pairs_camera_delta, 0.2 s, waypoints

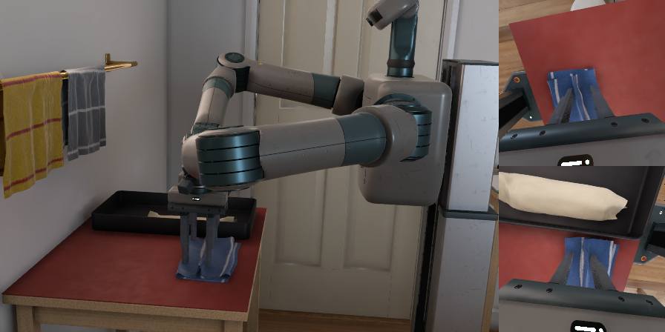R -117 181 1444, -4 97 23, 99 6 -10, 42. L -121 215 1296, -4 97 22, -99 -6 9, 43. Base. Camera 539, 3 -97 -23

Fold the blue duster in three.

R: position x=+34 y=-7 z=-6 rotation rx=+0.1 ry=+0.1 rz=-0.2 grip=-4 | L: position x=+34 y=-8 z=-6 rotation rx=+0.2 ry=+0.1 rz=-0.1 grip=-5 | base forward=+0 left=+1 turn_left=+0.0
